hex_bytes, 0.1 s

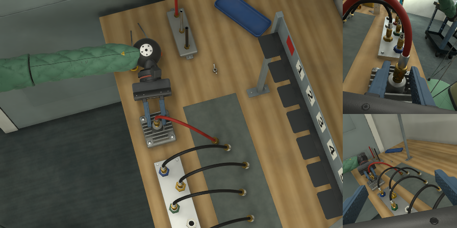R -18 1356 160, 32 22 92, 94 3 -34, 110. L -96 1566 576, 14 26 -96, -99 -1 -14, 32. Camera 2430, -3 93 36, 100 3 0

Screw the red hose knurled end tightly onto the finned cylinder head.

8027FF7F67FE8008000007FF7FB8069768007A7B65
